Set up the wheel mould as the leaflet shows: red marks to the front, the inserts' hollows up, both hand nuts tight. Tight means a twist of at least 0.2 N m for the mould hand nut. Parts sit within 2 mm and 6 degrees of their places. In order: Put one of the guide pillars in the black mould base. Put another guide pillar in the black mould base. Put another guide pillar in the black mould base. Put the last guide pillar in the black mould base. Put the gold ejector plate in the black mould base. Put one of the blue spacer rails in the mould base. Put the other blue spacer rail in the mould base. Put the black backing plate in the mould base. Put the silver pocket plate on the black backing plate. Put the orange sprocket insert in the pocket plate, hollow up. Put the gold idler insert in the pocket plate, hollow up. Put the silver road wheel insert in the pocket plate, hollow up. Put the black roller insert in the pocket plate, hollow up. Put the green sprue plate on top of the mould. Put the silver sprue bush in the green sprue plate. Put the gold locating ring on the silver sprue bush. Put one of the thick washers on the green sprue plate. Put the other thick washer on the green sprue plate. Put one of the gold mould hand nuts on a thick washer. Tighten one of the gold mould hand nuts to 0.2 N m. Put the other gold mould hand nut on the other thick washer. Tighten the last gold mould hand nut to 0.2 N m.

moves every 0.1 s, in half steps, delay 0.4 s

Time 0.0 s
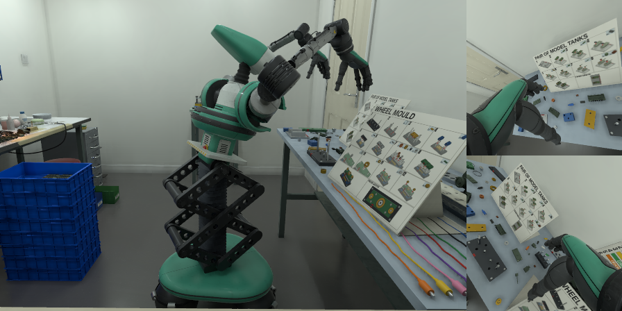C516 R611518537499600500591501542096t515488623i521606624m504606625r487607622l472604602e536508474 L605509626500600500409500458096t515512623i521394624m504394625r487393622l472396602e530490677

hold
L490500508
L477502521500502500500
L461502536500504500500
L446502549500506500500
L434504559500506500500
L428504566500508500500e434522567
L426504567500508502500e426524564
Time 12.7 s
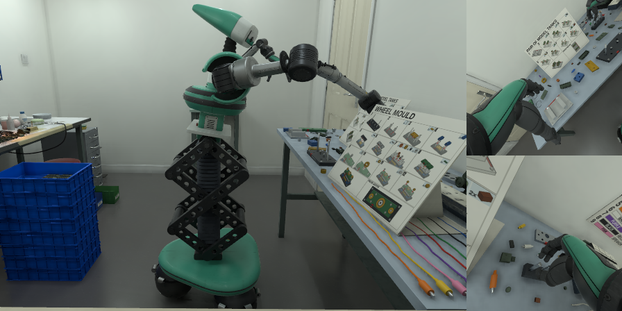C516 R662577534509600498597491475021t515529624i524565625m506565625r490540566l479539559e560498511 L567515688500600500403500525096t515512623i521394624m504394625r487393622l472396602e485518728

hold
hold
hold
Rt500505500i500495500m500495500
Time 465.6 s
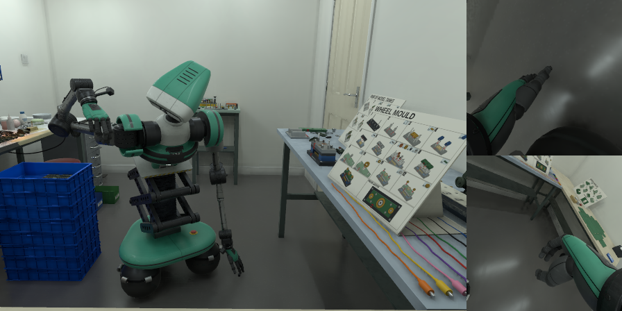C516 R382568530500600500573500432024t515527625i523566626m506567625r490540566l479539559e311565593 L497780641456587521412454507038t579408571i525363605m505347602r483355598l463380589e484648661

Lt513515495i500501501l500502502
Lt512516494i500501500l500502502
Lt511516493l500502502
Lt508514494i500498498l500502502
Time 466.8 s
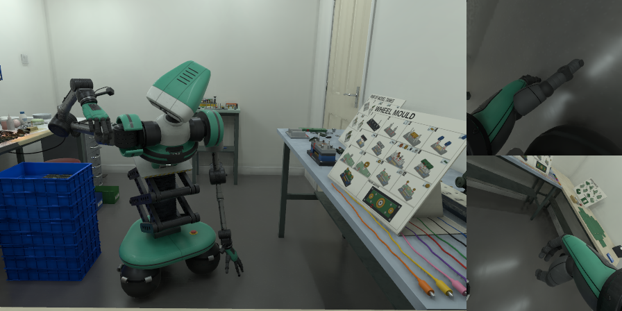C516 R382568530500600500573500432024t515527625i523566626m506567625r490540566l479539559e311565593 L496780641456587521412454507086t619459552i524368609m505347602r483355598l464387596e483648661

Lt500518491i500501500
Lt500513493i500499500
Lt500507495l500499499
Lt500503498
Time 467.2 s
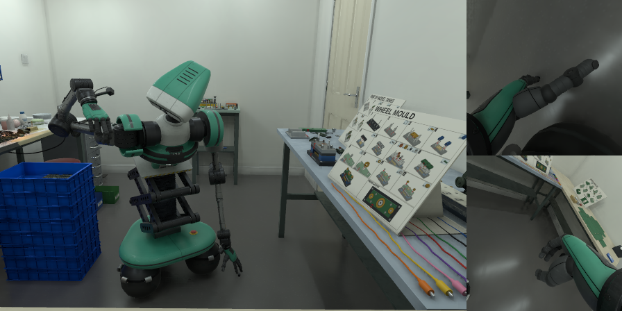C516 R382568530500600500573500432024t515527625i523566626m506567625r490540566l479539559e311565593 L495781641456587521412454507096t623479542i524368609m505347602r483355598l464386595e483648660

Li500501501
hold
hold
Li500502501
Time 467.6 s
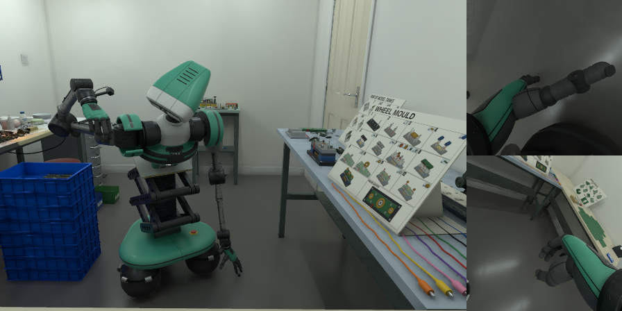C516 R382568530500600500573500432024t515527625i523566626m506567625r490540566l479539559e311565593 L495781641456587521412454507096t623490536i524368609m505347602r483355598l464387596e483648660

Li500501500
Li500501500l499498498
hold
Li500502502
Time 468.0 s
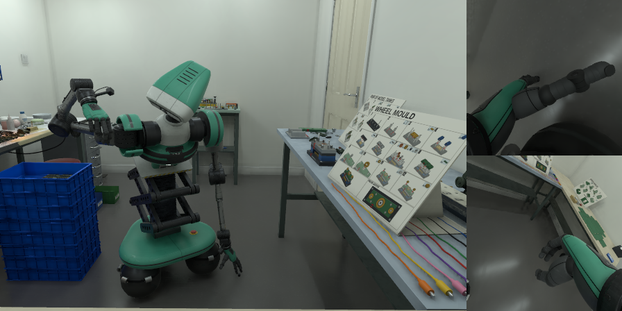C516 R382568530500600500573500432024t515527625i523566626m506567625r490540566l479539559e311565593 L495781641456587521412454507096t623492535i524370610m505347602r483355598l464387596e483648660

Ll500498498
Li500501501
Li500499499
hold
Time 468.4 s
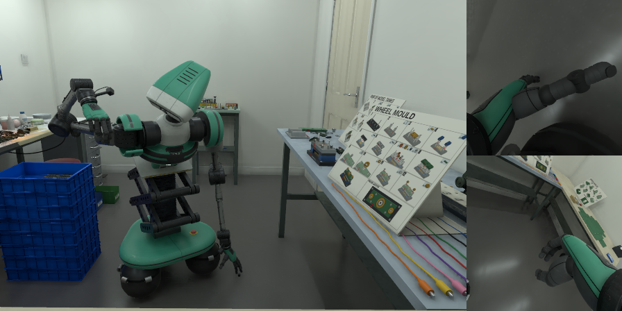C516 R382568530500600500573500432024t515527625i523566626m506567625r490540566l479539559e311565593 L495781641456587521412454507096t623493535i524371611m505347602r483355598l464387596e483648660

hold
hold
Li500500501
hold
hold
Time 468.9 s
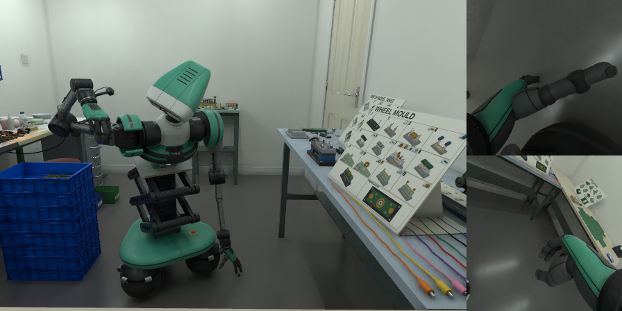C516 R382568530500600500573500432024t515527625i523566626m506567625r490540566l479539559e311565593 L495781641456587521412454507096t623494534i524371611m505347602r483355598l464387596e483648660

hold
L503500501
L503502501i500499499
L503504501
L500508500
L502510499
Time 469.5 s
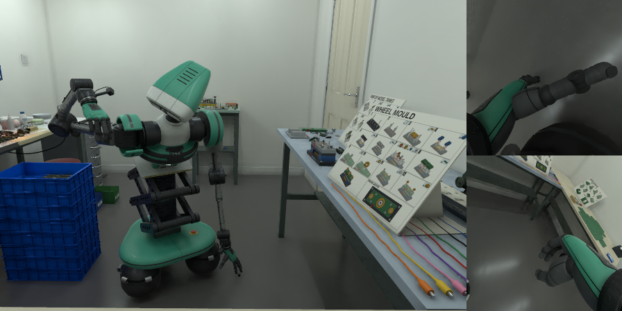C516 R382568530500600500573500432024t515527625i523566626m506567625r490540566l479539559e311565593 L495781641456587521412454507096t623494534i524371612m505347602r483355598l464387596e483648660

L502510499
L500508500
L498508501
L500506500
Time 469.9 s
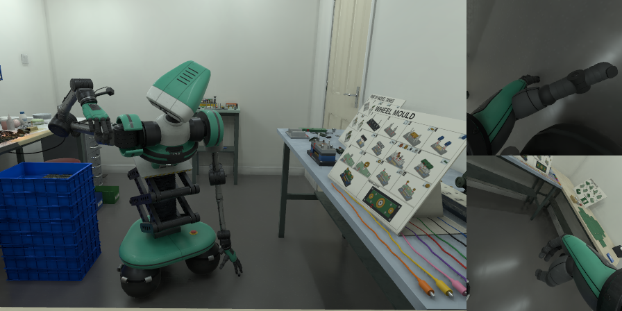C516 R382568530500600500573500432024t515527625i523566626m506567625r490540566l479539559e311565593 L495782642456587521412454507096t623494534i524371611m505347602r483355598l464387596e483648656

L500504500
hold
hold
hold
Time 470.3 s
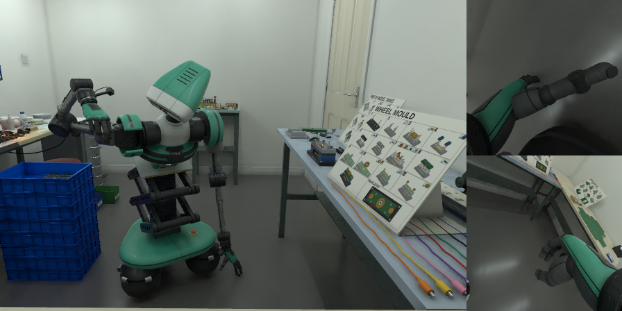C516 R382568530500600500573500432024t515527625i523566626m506567625r490540566l479539559e311565593 L495784642456587521412454507096t623494534i524371611m505347602r483355598l464387596e484649651

L500500500
hold
hold
hold
L501500497
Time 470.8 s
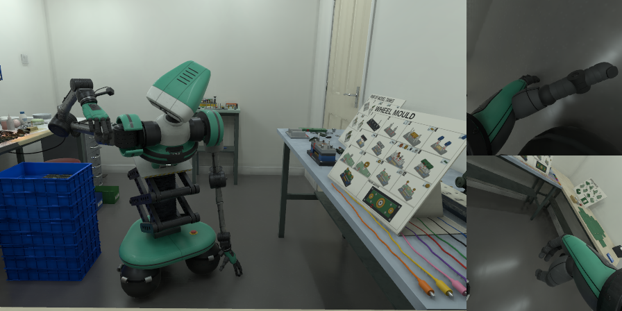C516 R382568530500600500573500432024t515527625i523566626m506567625r490540566l479539559e311565593 L495785642456587521411454507096t623494534i524371611m505347602r483355598l464387596e484649650

hold
hold
hold
Lm500504504
hold
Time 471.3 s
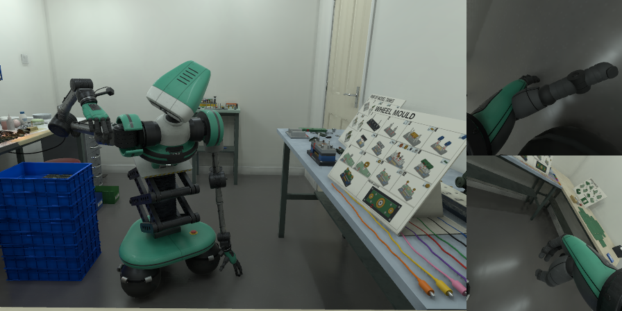C516 R382568530500600500573500432024t515527625i523566626m506567625r490540566l479539559e311565593 L495785641456587521411454507096t623495534i524371611m505347602r483355598l464386595e484649649

hold
Lm500502502
Li500501501m500502503
Li499503502m500502503
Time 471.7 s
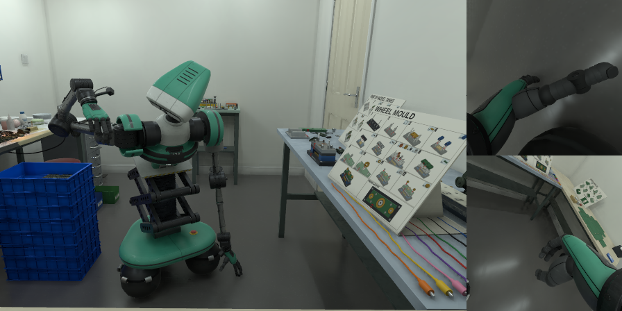C516 R382568530500600500573500432024t515527625i523566626m506567625r490540566l479539559e311565593 L495785641456587521411454507096t623495534i524371611m504349605r483355598l464386595e484649649

Li499503502m500502503
Li499501501m501502502
Li500499499m501498498
Li500496498m501497497
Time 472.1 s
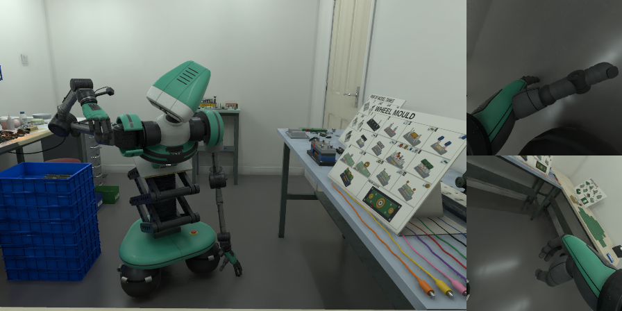C516 R382568530500600500573500432024t515527625i523566626m506567625r490540566l479539559e311565593 L495785641456587521411454507096t623495534i524372612m504351607r483355598l464386595e484649649

Lm502498497
Lm500498497
hold
L500498500i501498499m499501501
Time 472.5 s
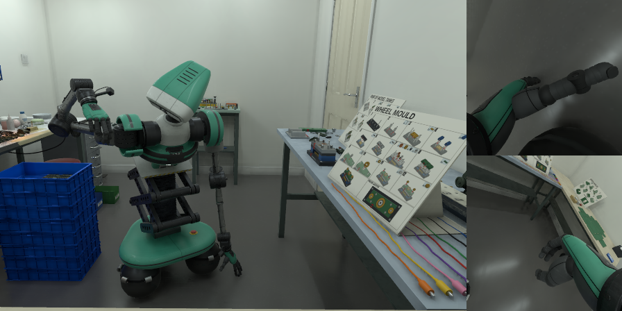C516 R382568530500600500573500432024t515527625i523566626m506567625r490540566l479539559e311565593 L495785642456587521411454507096t623495534i524373613m505350606r483355598l464386595e484649649

L500494500i501500500m499502502
L500490500i500501501
L500488500m500501501
L502486499
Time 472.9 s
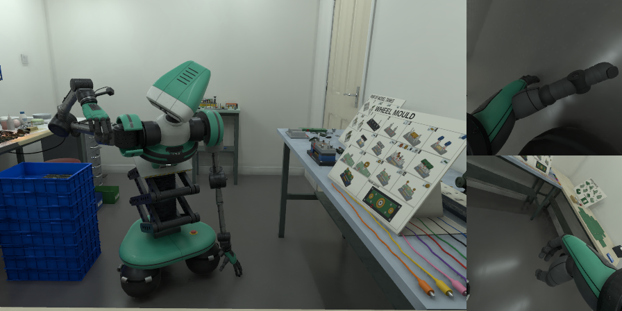C516 R382568530500600500573500432024t515527625i523566626m506567625r490540566l479539559e311565593 L495785641456587521411454507096t623495534i524370611m505348603r483355598l464386595e484649650

L500484500i500500499
L499482503i500499499
L501482502i500500499
Li500500501
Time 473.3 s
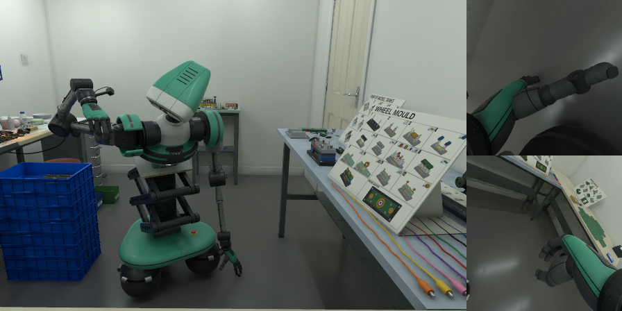C516 R382568530500600500573500432024t515527625i523566626m506567625r490540566l479539559e311565593 L496782641456587521411454507096t623495534i524371611m504350605r483355598l464386595e483648657

L500496500
Li500501501
Li500500501
Li500501501m500497497
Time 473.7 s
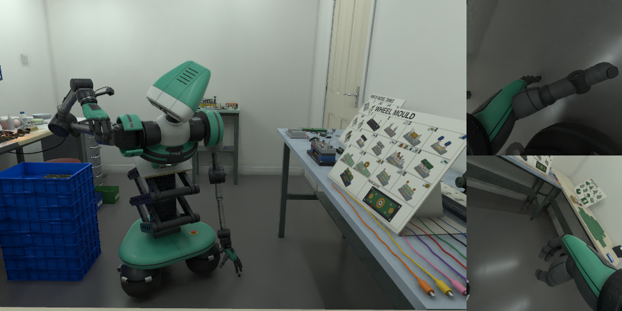C516 R382568530500600500573500432024t515527625i523566626m506567625r490540566l479539559e311565593 L495779641456588521411454507096t623495534i524371611m504350605r483355598l464386595e482647663

hold
Li500499500m500497497
hold
hold
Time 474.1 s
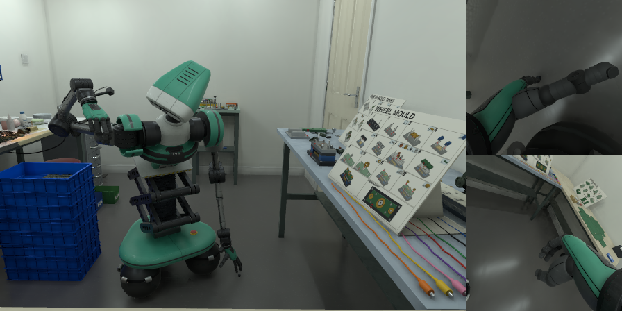C516 R382568530500600500573500432024t515527625i523566626m506567625r490540566l479539559e311565593 L495779641456587521412454507096t623495534i524371612m504350605r483355598l464386595e482647663

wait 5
L499504498504500500500
L498506496510500498500
L498508495512500497500
L498508495510500498500
L498508496t500501500
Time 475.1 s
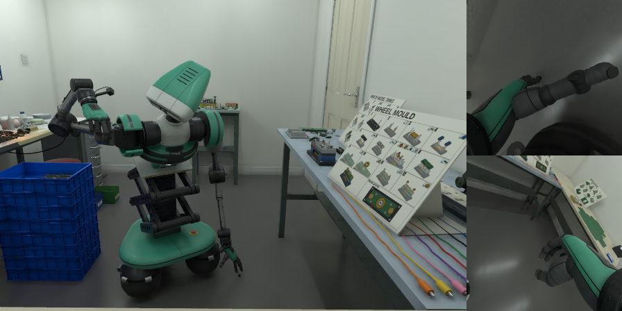C516 R382568530500600500573500432024t515527625i523566626m506567625r490540566l479539559e311565593 L495779642456587521412454507096t623495534i524372612m504347602r483355598l464386595e483647662

L499506498502500499500
hold
hold
hold
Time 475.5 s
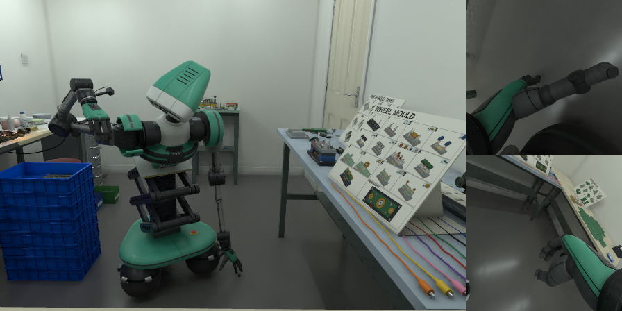C516 R382568530500600500573500432024t515527625i523566626m506567625r490540566l479539559e311565593 L495781641457586528411455503096t623495534i524372612m504347602r483355598l464386595e482649655

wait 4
L501500497
L503500497
L503502497
L502504499
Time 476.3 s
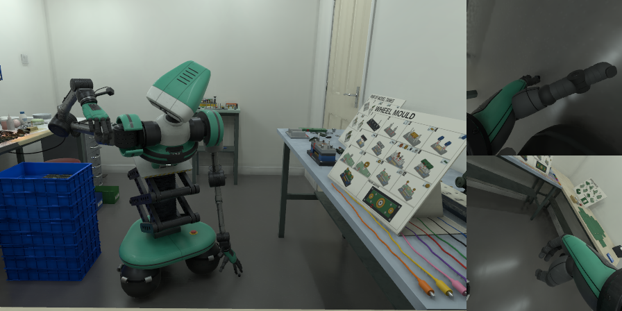C516 R382568530500600500573500432024t515527625i523566626m506567625r490540566l479539559e311565593 L495782641457586528411455503096t623494535i524372612m504347602r483355598l464386595e483649654

L501506497
L499508498
L499508498
L498508501
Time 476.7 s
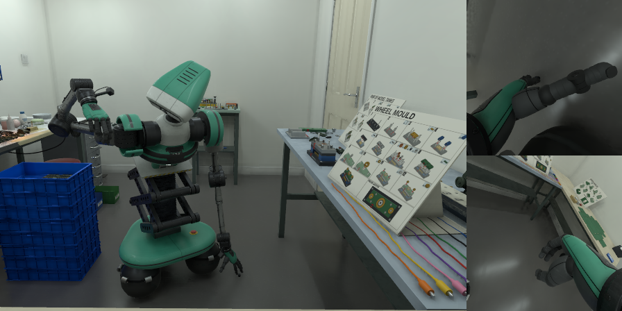C516 R382568530500600500573500432024t515527625i523566626m506567625r490540566l479539559e311565593 L496782640457586528411455503096t623494535i524372612m504347602r483355598l464386595e483649652

L500508500
hold
hold
L501500502
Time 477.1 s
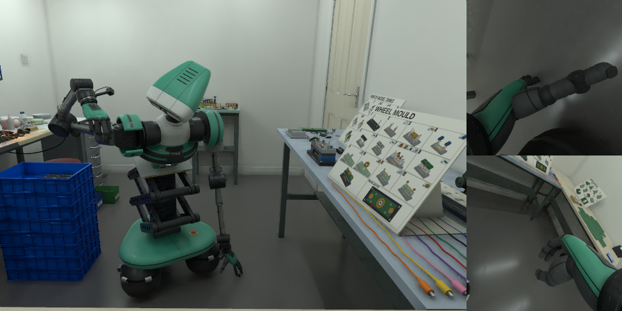C516 R382568530500600500573500432024t515527625i523566626m506567625r490540566l479539559e311565593 L496784640457586528411455503096t623494534i524372612m504347602r483355598l464386595e484649646

hold
hold
hold
hold
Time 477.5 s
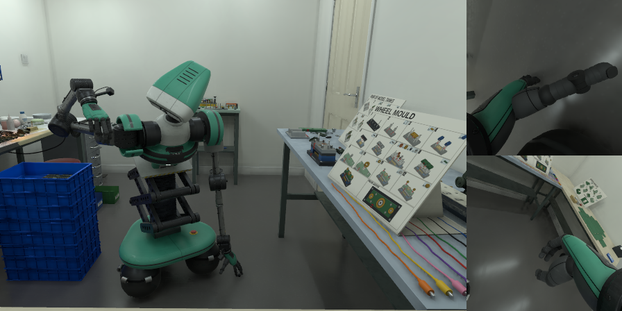C516 R382568530500600500573500432024t515527625i523566626m506567625r490540566l479539559e311565593 L496785640457586528411455503096t623494534i524372612m504347602r483355598l464386595e484649641

hold
hold
hold
L501500497
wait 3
L500500500
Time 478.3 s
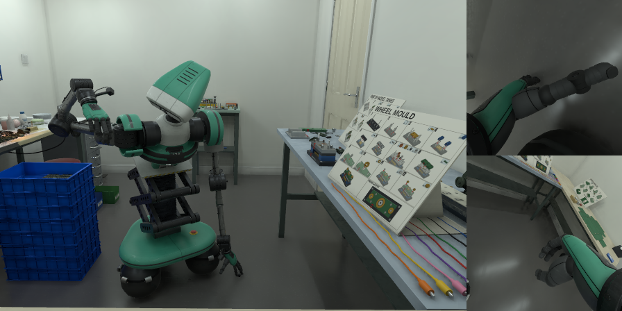C516 R382568530500600500573500432024t515527625i523566626m506567625r490540566l479539559e311565593 L496785640457586528411455503096t623495534i524372612m504347602r483355598l464386595e485649640

Lm500505505
Lm500506507
Lm500506506
Li500498498m500505505
Li500497498m501503503
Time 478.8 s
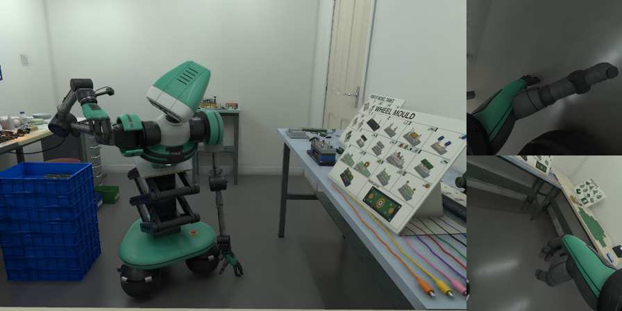C516 R382568530500600500573500432024t515527625i523566626m506567625r490540566l479539559e311565593 L496785640457586528411455503096t623495534i524372612m504347602r483355598l464386595e485649639

Li499497497
hold
Li498497497
Li497497497
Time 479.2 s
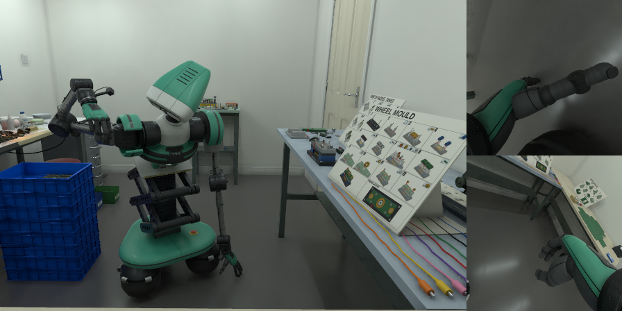C516 R382568530500600500573500432024t515527625i523566626m506567625r490540566l479539559e311565593 L496785640457586528411455503096t623495534i524373613m503353609r483355598l464386595e485649639

hold
Li497497497
hold
Li499497498
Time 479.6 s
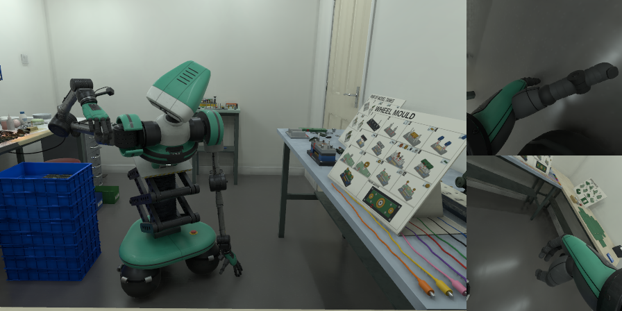C516 R382568530500600500573500432024t515527625i523566626m506567625r490540566l479539559e311565593 L496785640458586528411455503096t623495534i524373613m503353609r483355598l464386595e485649639

Li500497498
Li501497498
Li502497498
Li502497498e500502511
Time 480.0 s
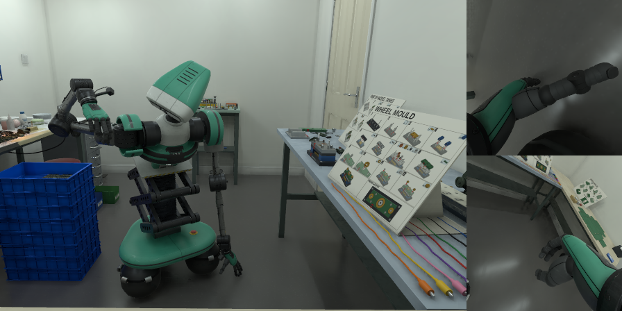C516 R382568530500600500573500432024t515527625i523566626m506567625r490540566l479539559e311565593 L496785640457586528411455503096t623495534i522375614m503353609r483355598l464386595e485649639

L500498500i502497498e498502521
Li500497498m501502501e497502523
L500496500i499497497m501502502
L500496500i496497497
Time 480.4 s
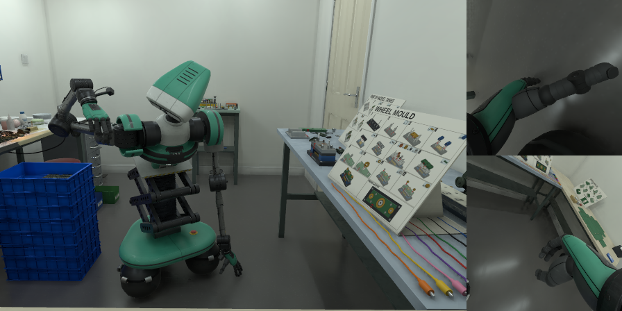C516 R382568530500600500573500432024t515527625i523566626m506567625r490540566l479539559e311565593 L496785640457586528411455503096t623495534i524372612m503353609r483355598l464386595e485649640

L501496502i495499499
L500494500i494502501m501502501
L500492500i494503502
L500488500i496503502
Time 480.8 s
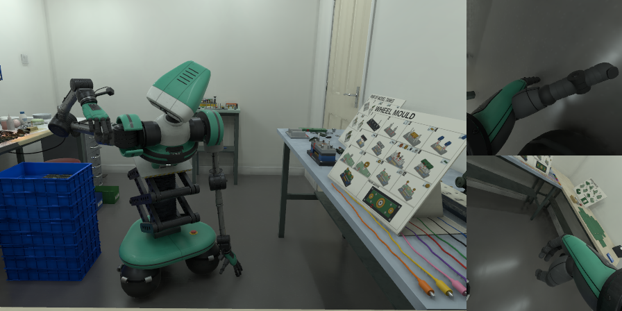C516 R382568530500600500573500432024t515527625i523566626m506567625r490540566l479539559e311565593 L496784640457586528411455503096t623495534i526370610m504354610r483355598l464386595e484649645

L501486502i498503502
L498484501i503502502
L498486501i504499500
L500488500
